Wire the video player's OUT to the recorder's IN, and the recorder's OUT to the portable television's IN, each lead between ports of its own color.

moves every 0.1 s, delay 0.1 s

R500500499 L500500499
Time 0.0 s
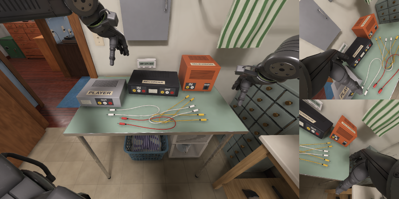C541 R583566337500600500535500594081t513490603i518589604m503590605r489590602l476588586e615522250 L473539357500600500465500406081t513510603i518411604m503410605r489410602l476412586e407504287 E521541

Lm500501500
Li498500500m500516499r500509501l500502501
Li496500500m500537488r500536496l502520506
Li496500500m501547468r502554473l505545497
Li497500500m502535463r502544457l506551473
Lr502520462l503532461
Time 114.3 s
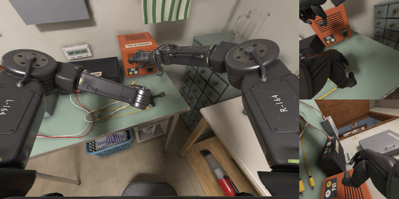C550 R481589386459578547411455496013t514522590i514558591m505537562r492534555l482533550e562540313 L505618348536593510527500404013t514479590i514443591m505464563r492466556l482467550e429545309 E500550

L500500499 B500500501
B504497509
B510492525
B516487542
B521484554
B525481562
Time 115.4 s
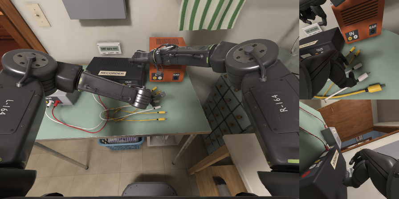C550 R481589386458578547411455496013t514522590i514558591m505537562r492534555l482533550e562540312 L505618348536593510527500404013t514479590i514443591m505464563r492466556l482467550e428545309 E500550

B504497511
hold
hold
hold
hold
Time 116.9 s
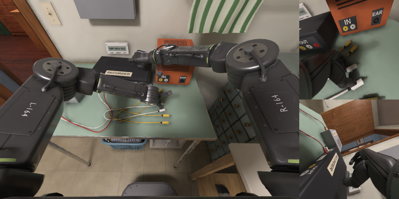C550 R481589386459578547411455496013t514522590i514558591m505537562r492534555l482533550e562540313 L515629350540591492525481405013t514479590i514443591m505464563r492466556l482467550e438552311 E500550

hold
Li500500501
L500502499
hold
L500502499501500500500t500495500i500504501
L500503499505500501500
L500503498508500502500i500504500e498511499
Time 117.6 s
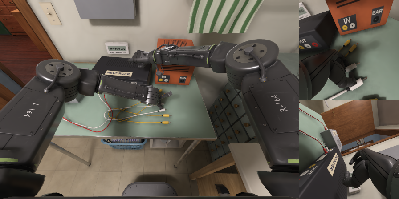C550 R481589386459578547411455496013t514522590i514558591m505537562r492534555l482533550e562540313 L516630350540591493525482405009t514477590i515445591m505464563r492466556l482467550e439553311 E500550

L500503498510500503500i500505500
L500502498509500502500t500499500
L500502499507500501500t500498500i500504500
Lt500501500i500500501
L500501499t501496498i501505498m500500498r500500499
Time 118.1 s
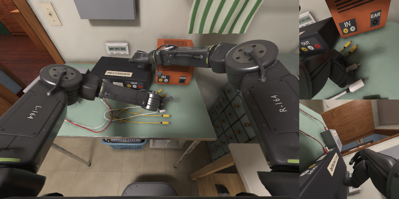C550 R481589386459578547411455496013t514522590i514558591m505537562r492534555l482533550e562541313 L515631351538592504525494403004t514473591i515450591m505464563r492466556l482467550e439557311 E500550

Lt501490494i502510494m500500497r500500497l501500498
Lt502485492i503514491
Lt501488494i502511493m500500497
Lt501492497i501508497m500500497r500500498l501500498
Lt501494498i500506498r500500498
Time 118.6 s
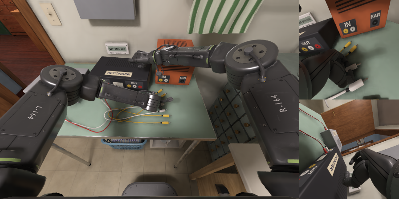C550 R481589386459578547411455496013t514522590i514558591m505537562r492534555l482533550e562541313 L516631350538592504525494403001t514472589i517452590m505464559r492466553l483467548e439557311 E500550

Lm500500497r500500498l500500498
Lr500500498l500500498
Lm500500497r500500498
hold
R500501499 L498494499i501507496m500499498r500499498l500499499
R500502499 L494485500
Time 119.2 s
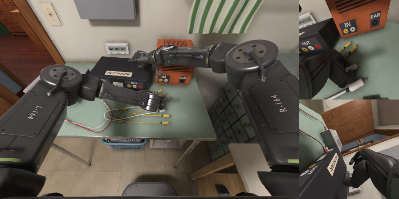C550 R481589386459578547411455496013t514522590i514558591m505537562r492534555l482533550e562541313 L515631350538592504525494403002t514472590i515452591m505464554r492467550l482467545e439557311 E500550

R500504498 L487480502499498499500
R500506498 L480481504497495497500
R500508498 L479486504494490494500r500499499l500499499
R500509499 L481491503491486491500
R500509498 L485495502490483489500
